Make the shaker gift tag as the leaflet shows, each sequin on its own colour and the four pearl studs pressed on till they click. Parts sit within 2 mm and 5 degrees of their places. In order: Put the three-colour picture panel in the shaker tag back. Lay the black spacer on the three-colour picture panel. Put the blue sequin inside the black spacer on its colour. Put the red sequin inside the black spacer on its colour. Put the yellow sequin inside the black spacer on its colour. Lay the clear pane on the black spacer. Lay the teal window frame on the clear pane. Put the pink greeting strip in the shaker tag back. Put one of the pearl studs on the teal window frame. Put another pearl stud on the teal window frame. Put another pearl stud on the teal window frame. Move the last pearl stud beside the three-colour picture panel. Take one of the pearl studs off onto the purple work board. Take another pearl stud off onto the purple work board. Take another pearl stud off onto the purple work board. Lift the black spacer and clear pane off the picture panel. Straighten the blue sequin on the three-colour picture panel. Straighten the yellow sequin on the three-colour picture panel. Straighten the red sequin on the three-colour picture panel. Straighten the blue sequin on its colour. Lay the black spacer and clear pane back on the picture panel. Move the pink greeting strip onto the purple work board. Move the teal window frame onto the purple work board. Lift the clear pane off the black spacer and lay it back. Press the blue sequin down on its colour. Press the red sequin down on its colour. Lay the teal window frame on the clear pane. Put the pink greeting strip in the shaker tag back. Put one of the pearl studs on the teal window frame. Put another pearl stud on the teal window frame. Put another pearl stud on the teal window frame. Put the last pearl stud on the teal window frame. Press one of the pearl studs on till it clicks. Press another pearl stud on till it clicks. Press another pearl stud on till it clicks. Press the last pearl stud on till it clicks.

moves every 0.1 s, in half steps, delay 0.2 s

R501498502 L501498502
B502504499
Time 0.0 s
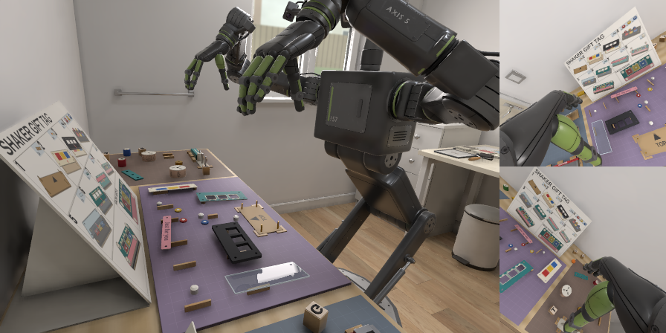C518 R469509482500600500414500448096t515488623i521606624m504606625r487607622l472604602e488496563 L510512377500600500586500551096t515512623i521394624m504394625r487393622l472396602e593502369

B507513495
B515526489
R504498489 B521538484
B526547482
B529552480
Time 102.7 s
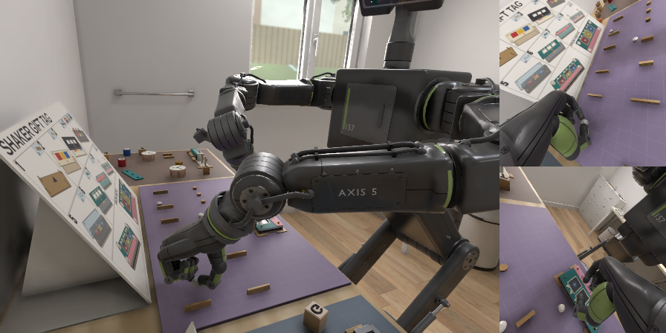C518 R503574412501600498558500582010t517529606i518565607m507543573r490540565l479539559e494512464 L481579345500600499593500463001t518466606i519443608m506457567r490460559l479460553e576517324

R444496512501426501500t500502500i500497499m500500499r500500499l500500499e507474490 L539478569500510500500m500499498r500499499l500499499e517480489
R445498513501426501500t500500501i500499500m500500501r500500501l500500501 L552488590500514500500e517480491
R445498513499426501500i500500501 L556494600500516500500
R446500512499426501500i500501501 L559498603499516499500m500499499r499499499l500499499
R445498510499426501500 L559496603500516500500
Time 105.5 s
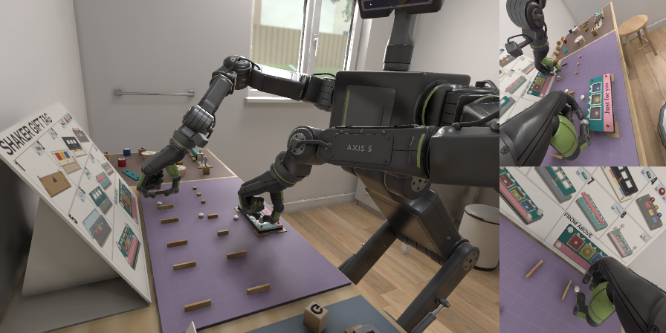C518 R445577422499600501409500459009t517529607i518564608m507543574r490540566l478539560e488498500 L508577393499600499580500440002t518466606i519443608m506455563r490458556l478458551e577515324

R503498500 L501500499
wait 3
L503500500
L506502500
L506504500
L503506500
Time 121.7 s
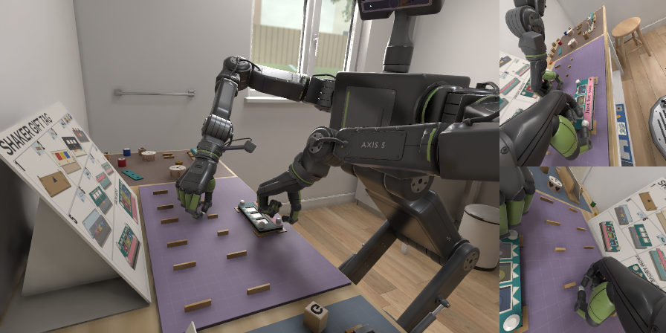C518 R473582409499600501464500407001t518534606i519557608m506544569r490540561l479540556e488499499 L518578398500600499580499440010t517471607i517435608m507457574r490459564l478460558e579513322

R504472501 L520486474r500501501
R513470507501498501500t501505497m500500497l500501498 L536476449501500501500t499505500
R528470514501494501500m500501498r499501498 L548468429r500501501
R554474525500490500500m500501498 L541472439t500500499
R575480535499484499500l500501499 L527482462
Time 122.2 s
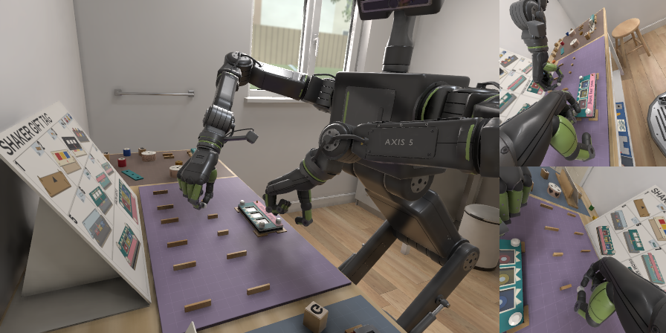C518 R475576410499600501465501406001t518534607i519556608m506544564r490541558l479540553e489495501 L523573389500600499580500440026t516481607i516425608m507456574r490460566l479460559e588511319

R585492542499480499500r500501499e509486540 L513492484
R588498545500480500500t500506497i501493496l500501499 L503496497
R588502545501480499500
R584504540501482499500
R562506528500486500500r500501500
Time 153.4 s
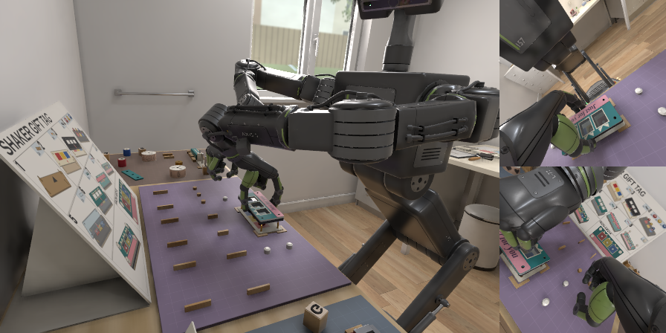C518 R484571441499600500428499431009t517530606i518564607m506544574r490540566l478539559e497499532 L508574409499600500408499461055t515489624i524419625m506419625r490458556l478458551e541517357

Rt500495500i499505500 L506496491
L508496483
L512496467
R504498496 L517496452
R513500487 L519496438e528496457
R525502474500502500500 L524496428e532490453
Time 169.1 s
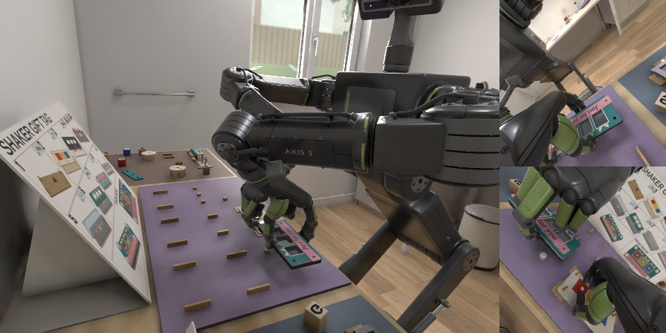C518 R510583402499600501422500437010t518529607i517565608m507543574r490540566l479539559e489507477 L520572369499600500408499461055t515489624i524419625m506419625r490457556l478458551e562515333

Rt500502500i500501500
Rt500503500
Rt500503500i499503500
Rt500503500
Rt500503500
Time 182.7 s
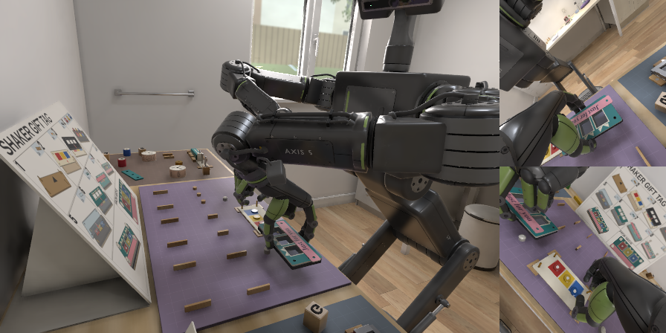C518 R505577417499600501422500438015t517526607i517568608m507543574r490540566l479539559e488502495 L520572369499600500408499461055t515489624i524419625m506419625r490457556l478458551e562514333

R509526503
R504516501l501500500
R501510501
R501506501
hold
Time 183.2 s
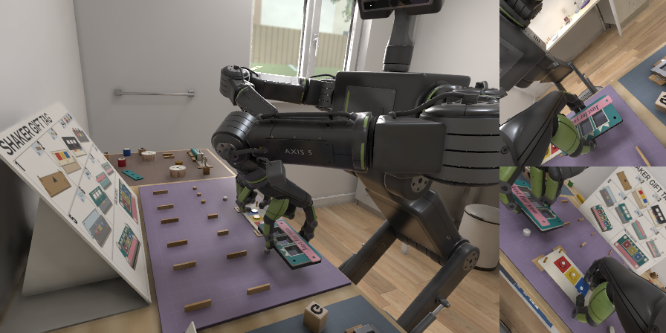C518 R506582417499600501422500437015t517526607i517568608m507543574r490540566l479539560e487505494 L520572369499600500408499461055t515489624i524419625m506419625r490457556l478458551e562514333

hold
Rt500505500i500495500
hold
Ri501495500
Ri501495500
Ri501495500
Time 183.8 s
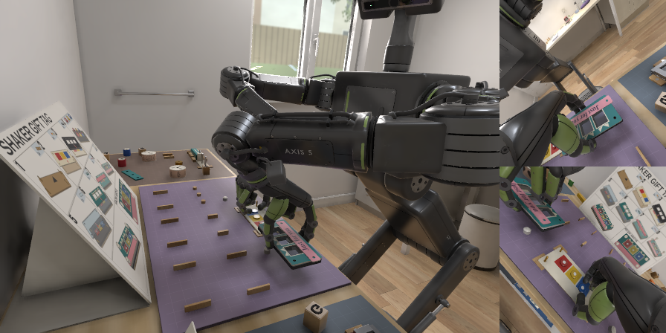C518 R506583417499600501422500437009t517530607i518564608m507543574r490540566l479539560e487506494 L520572369499600500408499461055t515489624i524419625m506419625r490457556l478458551e562514333

Rt500502500i500495500
Rt500503500i500495500
Rt500501500i500499500
R501500501t501502498i501498498m500500499r500500499l500500499
Rt501503497i501496497m500500497r500500497l500500497
Rl501500497
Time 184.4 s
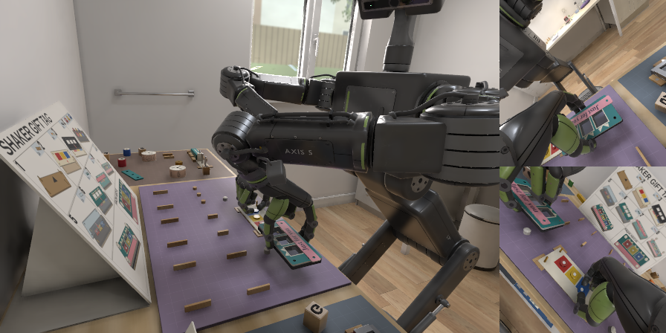C518 R506582417499600501422499437005t517531607i518559609m507543574r490540566l479539560e487506494 L520572369499600500408499461055t515489624i524419625m506419625r490457556l478458551e562514333

R501496501t500504498i501495498m500500497r500500497 Lt500481498i500510499
R499496501m500500497r500500497l501501497
R493496499m500500497
R487496499m500500497r500500497l500500498
R489496500m500500497r500501498l500501498
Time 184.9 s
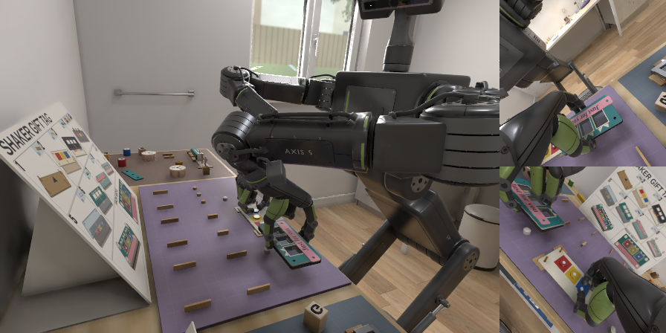C518 R506582417499600501422500437005t518532607i519560608m507543570r490540562l479539556e487506494 L520572369499600500408499461055t515489624i525419625m506419625r490457556l478458551e562514333

R493500501
Rm500501498r500501499
hold
Rm500501499r500501499l500501499
hold
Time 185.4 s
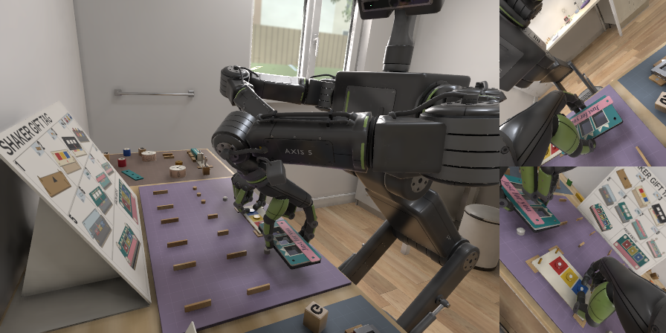C518 R503582417499600501422500437005t518532607i519560608m507544566r490541559l479541553e487506495 L520572369499600500408499461055t514489624i525420625m506419625r490457556l478458551e562514333

hold
Rt500502499i500497499
Rt500499500i500499500l500499501
Rt500498500i500502500
Rt500495501i500505500 Lt502481498
Rt499495500i499508500m500499502r500500502l500500501
Rm500499505r500499505l501499504
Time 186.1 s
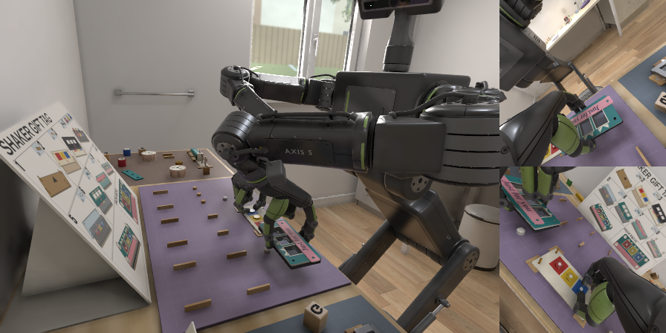C518 R503582417499600501422500437006t518531607i519560608m507545565r490542558l478541553e487506495 L520572369499600500408499461055t514489624i525420625m506419625r490457556l478458551e562514333

Rm500500506r500500504
Rt500500499m500500506r500500503l500500503
R500496500m500500504r500500502l500500502
R500494500m500500503
R501486501r500500502l500500502
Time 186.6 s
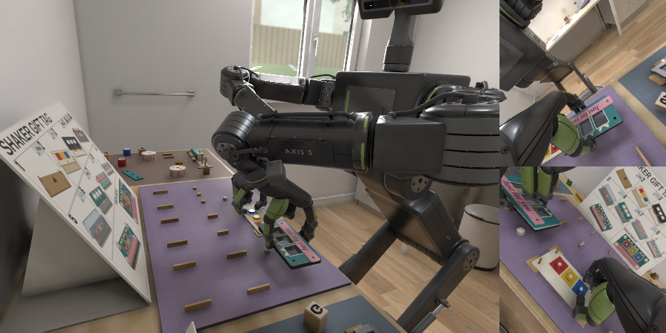C518 R503582417499600501422500437014t517526607i518567608m507544571r490541562l479540557e487506495 L520572369499600500408499461055t515489624i525419625m506419625r490457556l478458551e562514333

R501480501l500500501
R499474504r500500502
R494472509r500499501l501499501
R492476509
R494484506
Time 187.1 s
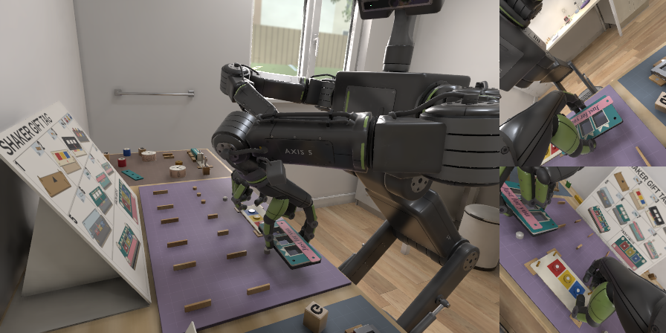C518 R503579417499600501422500437014t517526606i518567608m507544574r490541565l478540559e487503496 L520572369499600500408499461055t515489624i525419625m506419625r490457556l478458551e562514333

R499492504 Lt503481498i498510498
hold
hold
hold
R511514497t499499500i499501499
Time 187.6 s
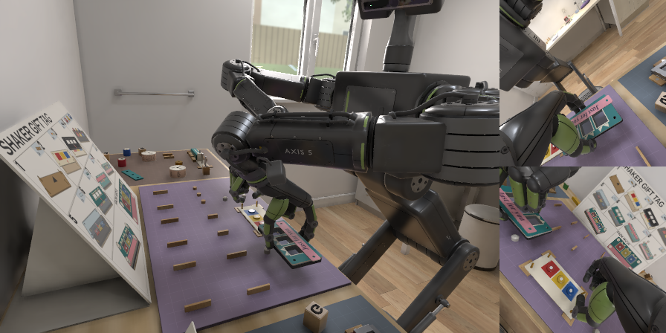C518 R502576418499600501422500437014t517526606i518567608m507544574r490540566l479539560e488501498 L520572369499600500408499461055t516489624i524419625m506419625r490457556l478458551e562514333

R520530491
R516532493
R507522499 Lt500481498
R503512503t501500500
R500508503
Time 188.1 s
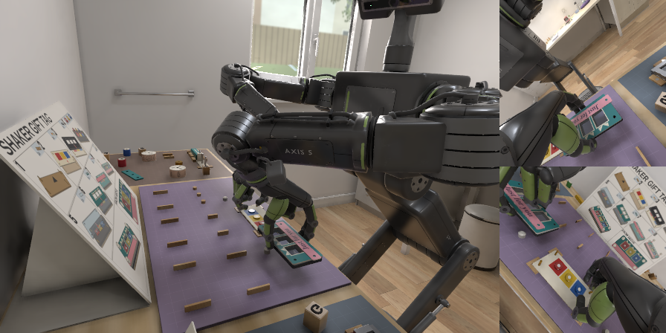C518 R504581417499600501422500437016t517525606i517568607m507544574r490540566l479539560e487505495 L520572369499600500408499461055t516489625i524419625m506419625r490457556l478458551e562514333

hold
hold
Rt500505500i500495500
hold
hold
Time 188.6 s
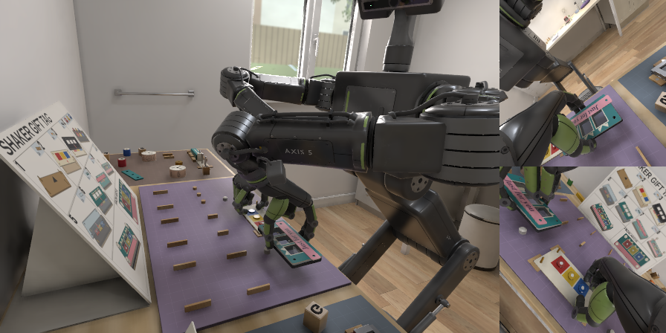C518 R504583417499600501422500437016t517525606i517568607m507544574r490540566l479539560e487506495 L520572369499600500408499461055t515489624i524420625m506419625r490457556l478458551e562514333

Ri500495500
Rt500501500
Rt500502500i500495500
Rt500503500i500495500
Rt500504500i500495500
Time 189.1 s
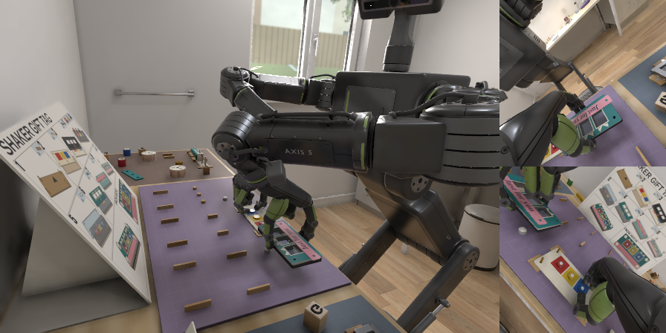C518 R504583417499600501422500437007t517531606i518561608m507544574r490540566l479539560e487506495 L520572369499600500408499461055t515489624i524420625m506419625r490457556l478458551e562514333

Rt500501499i500498499
Rt501503497i501497497m500500497r500500497l500500498
hold
R501498501t501505498i501495498m500500497r500500497l501500497
R500494500m500500497r500500497
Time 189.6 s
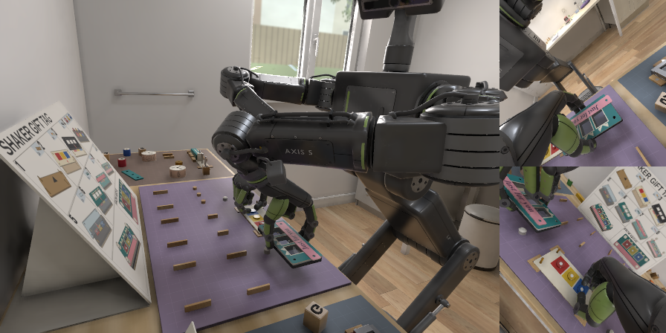C518 R504583417499600501422500437005t517531607i518559608m507544573r490540565l479539559e487506495 L520572369499600500408499461055t515489624i524420625m506419625r490457556l478458551e562514333

R497494500m500500497l501500497
R493498499m500500497r500500497
R494500500 Lt500481498i500510500
Rt500503498i501496498m500500498l500500499
R501500501t500501499i500499499m500500501r500500501l500500501
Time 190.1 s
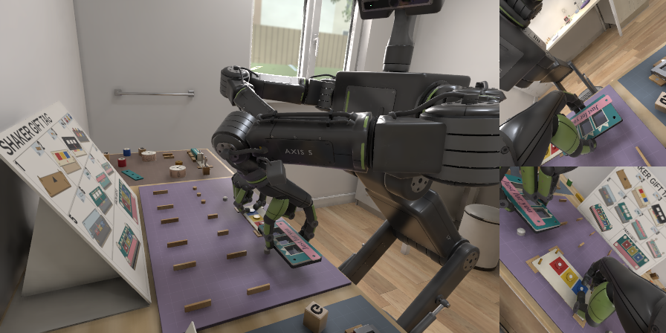C518 R503582417499600501422499437005t518532607i518560608m507544568r491540561l480539555e487506495 L520572369499600500408499461055t515489624i524420625m506419625r490457556l478458551e562514333

Rt500499500i500501500l500500501
Rt500496501i499503500
Rt500494501i500506500
Rt499496500i499507500m500500503r500500502l500500502
Rt499498499m500500504r499501503l500500503
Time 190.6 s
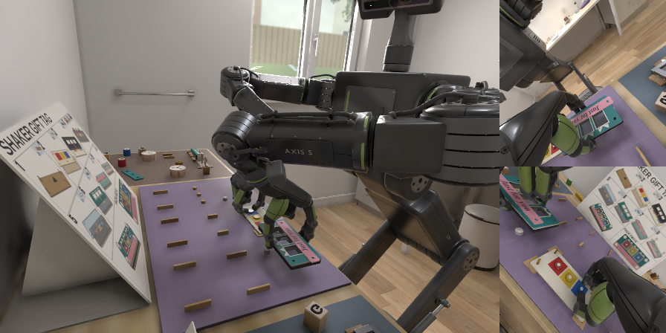C518 R503583417499600501422500437006t518531607i518561608m507544568r491540561l479539555e487506495 L520572369499600500408499461055t514489624i525420626m506419625r490457556l478458551e562514333

Ri499502500m500500504r499501503
Rm500500503r500500502l500500502
R501494501r500500502
R501488501r500500502l500500501
R501482501
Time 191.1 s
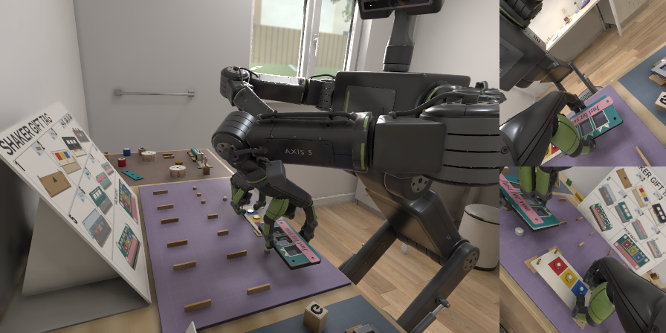C518 R503583417499600501422500437014t517527606i517567608m507544573r490540564l479539558e487506495 L520572369499600500408499461055t514489624i525420626m506419625r490457556l478458551e562514333

R501478501
R497474506
R492472509
R492478509
R496488507
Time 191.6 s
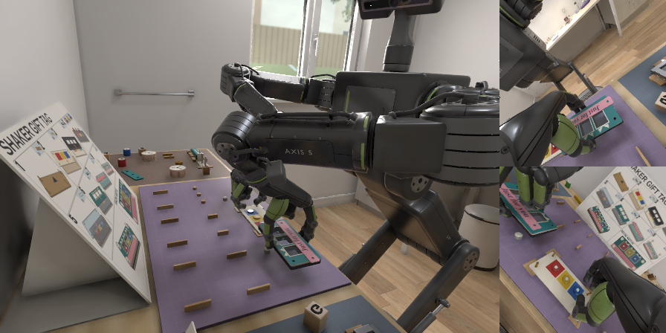C518 R502578417499600501422500437014t517527606i517567608m507544574r490540566l478539559e487503496 L520572369499600500408499461055t514489624i525420626m506419625r490457556l478458551e562514333

hold
Lt502481498i499510498
hold
hold
R510514496e501502479
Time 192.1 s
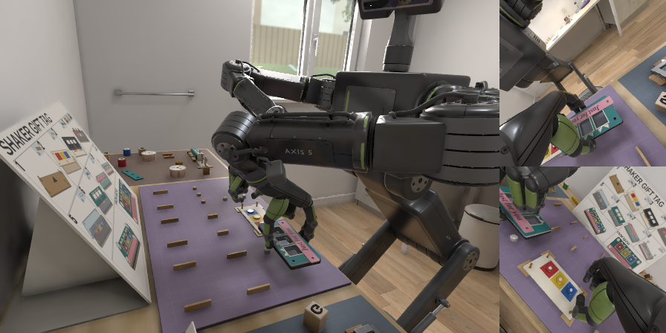C518 R501575418499600501422500437014t517527606i517567608m507544574r490540566l478539559e488501499 L520572369499600500408499461055t514489624i524420626m506419625r490457556l478458551e562514333

R518528493503500500500e497510472
R514528494
R506522497
R501514501
R503506503
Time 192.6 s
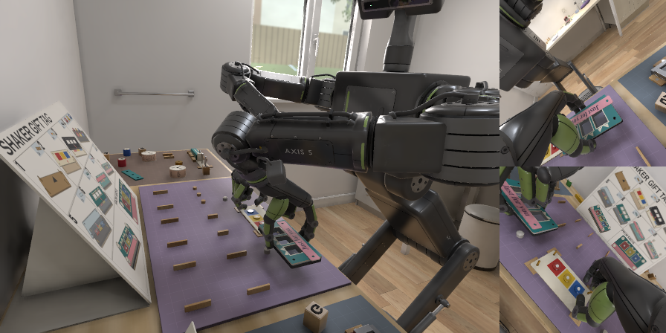C518 R503580417499600502422501437014t517527606i517567608m507544574r490540566l478539559e487503495 L520572369499600500408499461055t515489624i524420625m506419625r490457556l478458551e562514333

R503502503
R506500503
R506498503
hold
R504498501
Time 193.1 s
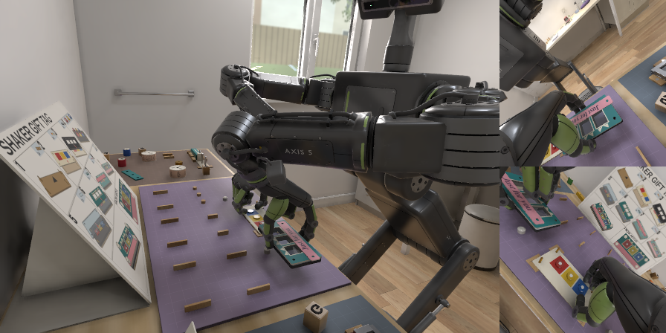C518 R504583417499600502422500437014t517527606i517567608m507544574r490540566l478539559e487505494 L520572369499600500408499461055t515489624i524420625m506419625r490457556l478458551e562514333

hold
hold
hold
R503498503
R504498504
hold
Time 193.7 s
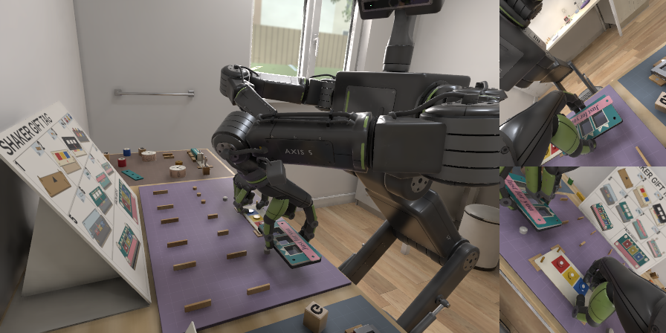C518 R504582417499600502422500437014t517527606i517567608m507544574r490540566l478539559e487505494 L520572369499600500408499461055t515489624i524420625m506419625r490457556l478458551e562514333

R503498503
hold
hold
Lt503481498
hold
hold
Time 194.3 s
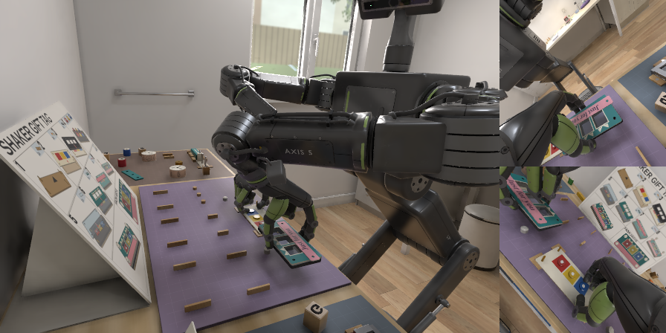C518 R505582418499600502422500437014t517527606i517567608m507544574r490540566l478539559e487505494 L520572369499600500408499461055t515489624i524420625m506419625r490457556l478458551e562514333

hold
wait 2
R499498499
R496498499 Lt500480498i499510499
R497494500
R499488501
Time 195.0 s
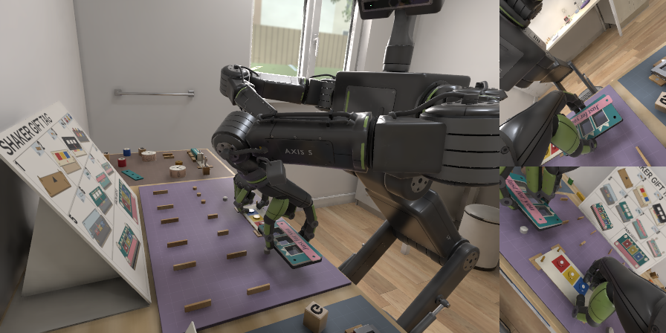C518 R505582417499600502422500437014t517527606i517567608m507544574r490540566l478539559e487505494 L520572369499600500408499461055t516489625i524420625m506419625r490457556l478458551e562514333

R500480500 L500498506
R501474501 L499498513
R497468506 L496498521
R490466513t500502500i500499499 L493498533
R478468528500498500500t500503499i501497498m500500499r500500499 L489500543e479498519
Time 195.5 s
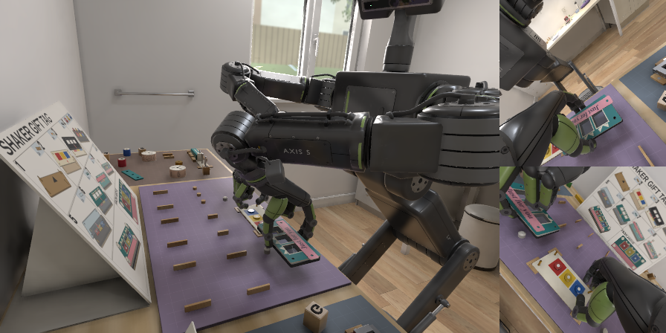C518 R504578417499600502422500437014t517527606i517567608m507544574r490540566l478539559e487503495 L520572371499600500408499460055t515489625i524420625m506419625r490457556l478458551e561515333

R464474548499496499500t500503500i500497500m499500500r500499500 L488500550e475494523
R451480564499494499500t500501500i500498500r500500499 L485500555
R445484573500492500500t500503499i500497499m500500497r500500497l501500498 L485500561
R445490573500492500500t500499500i500499500m500500501r500500501l501500500 L485500564501500501500
R451492564500492500500t500501499i500497499m500500499r500500499l500500499 L484500565
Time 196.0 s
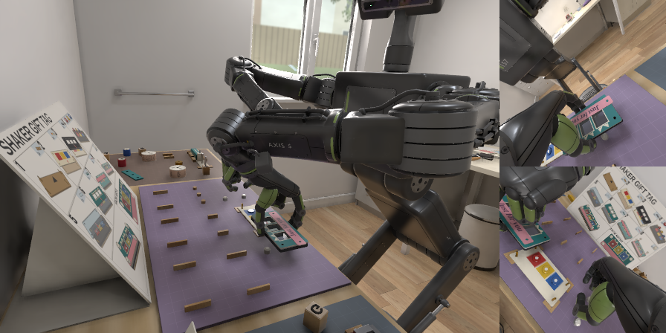C518 R495572428499600502425501434010t517529606i518565608m506544573r490540565l479539559e490498511 L516573383499600500408499461055t515489625i524420625m506419625r490457556l478458551e555514339

R465496547500494500500t500499500i500500501m500500502r500500502l500500501 L483500562
R479498527t500500501i500501501l500500501e516498532 L483500560e468500541
R492500511 L486500554e473500538
Rm500500501 L489500548e476500536
L490500541
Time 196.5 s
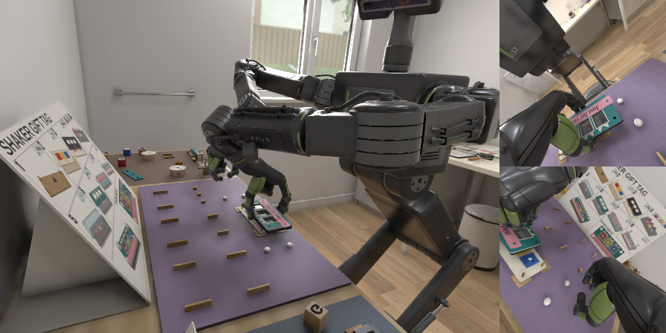C518 R484571442500600501428501431009t517530606i518564608m506544574r490540566l479539559e497498531 L511573400499600501408499461055t515489625i524420625m506419625r490457556l478458551e546516349

L493502533
L495496523
L497498514
hold
hold
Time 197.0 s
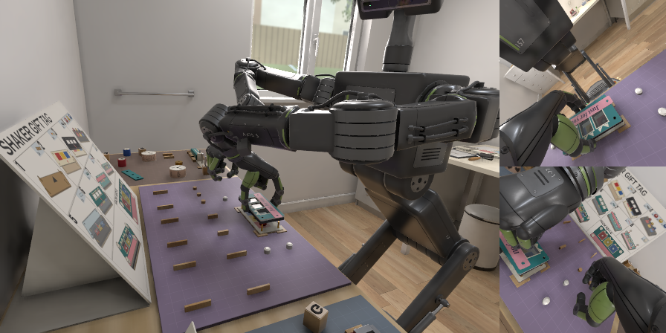C518 R484571442499600501428500431009t517530607i518564608m506543574r490540566l479539560e497498531 L508574409499600501408499461055t515489625i524420625m506419625r490457556l478458551e542517357

hold
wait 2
L503498497
L504498496
R503498497
hold
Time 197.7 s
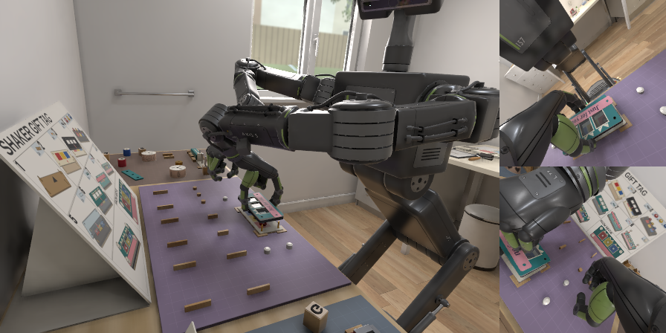C518 R484571442499600501428501431009t517530607i518564608m506543574r490540566l479539560e497498531 L508574410499600501408499461055t515489625i524420625m506419625r490457556l478458551e541517357

hold
L504502501499498501500
L504506501497496503500
L504506499
L504504499
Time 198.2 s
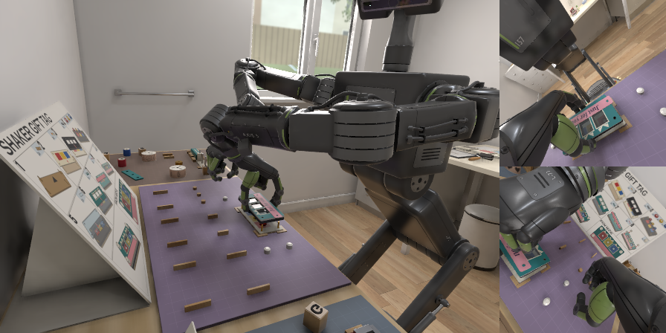C518 R484571441499600501428501431009t517530607i518564608m506543574r490540566l479539560e497498531 L509574410498600500409498460055t515489625i524420625m506419625r490457556l478458551e541517357

L503502500
hold
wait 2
L501500499
L500502500
L500502500
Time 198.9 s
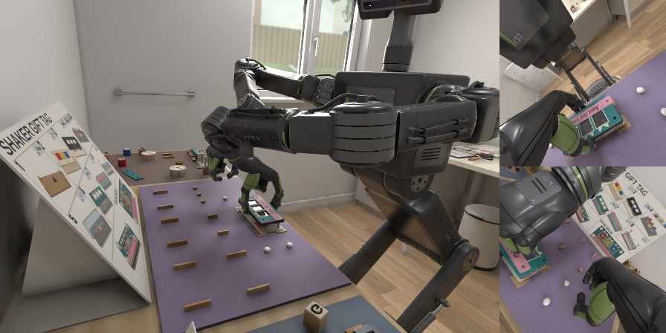C518 R484571441499600501428501431009t517530607i518564608m506543574r490540566l479539560e497498531 L509575410497600499409497459055t515489625i524420625m506419625r490457556l478458551e542518357

L503502500
hold
L501502499
L501502499
L503502500
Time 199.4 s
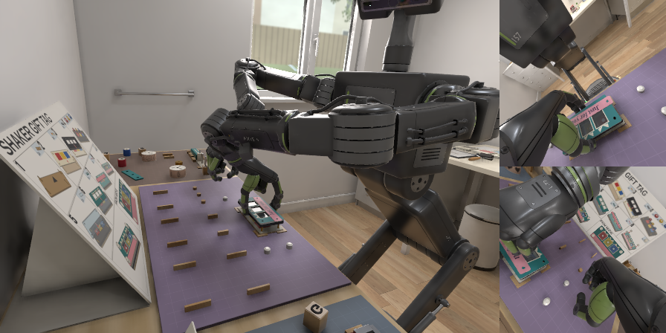C518 R484571441499600501428501431009t517530607i518564608m506543574r490540566l479539560e497498531 L508576410498600499409498459055t515489625i524420625m506419625r490457556l478458551e541518357

L503502500
L501502499
hold
hold
hold
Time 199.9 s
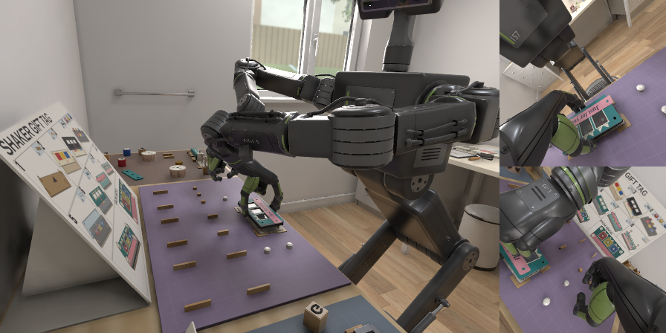C518 R484571441499600501428501431009t517530607i518564608m506543574r490540566l479539560e497498531 L508578410497600499409497459055t515489625i524420625m506419625r490457556l478458551e541519357

hold
L504500499
L504502499
L501502499500498500500
L501502499
hold
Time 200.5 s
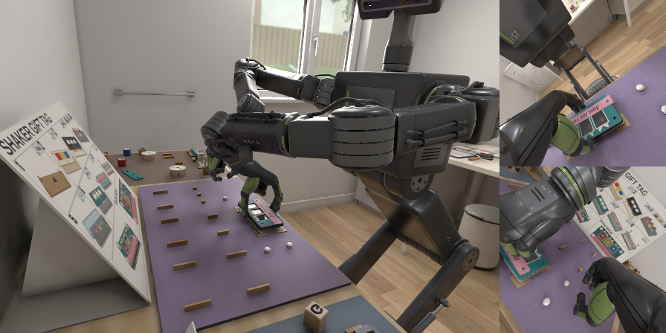C518 R484571441499600501428501431009t517530607i518564608m506543574r490540566l479539560e497498531 L508578410497600499409497459055t515489625i524420625m506419625r490457556l478458551e542519357

L503500500
L503500500
L503502500
hold
hold
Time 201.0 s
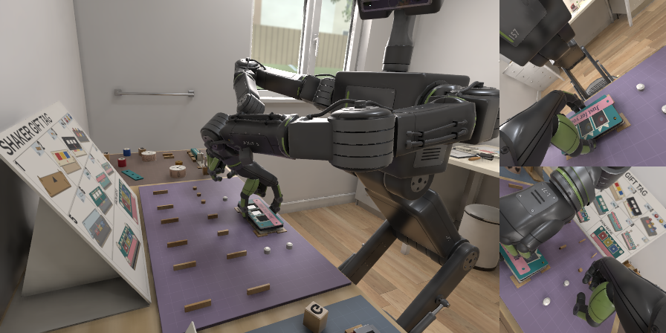C518 R484571441499600501428501431009t517530607i518564608m506543574r490540566l479539560e497498531 L508579410498600499409498458055t515489625i524420625m506419625r490457556l478458551e542520357

hold
hold
L503496497501500501500
L503494497
L501494499501500501500
L503494500501500501500
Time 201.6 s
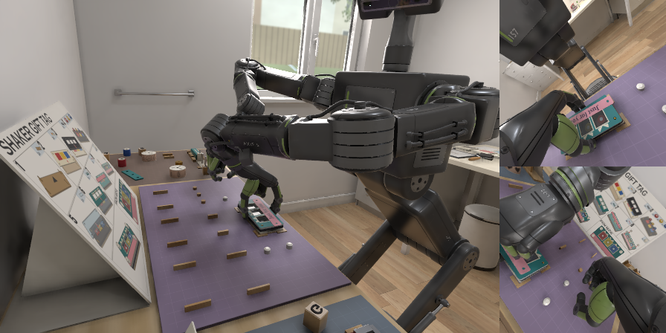C518 R484571441499600501428501431009t517530607i518564608m506543574r490540566l479539560e497498531 L508579410497600500409497458055t515489625i524420625m506419625r490457556l478458551e542520357

hold
L501496499
L501498499500498500500
hold
hold
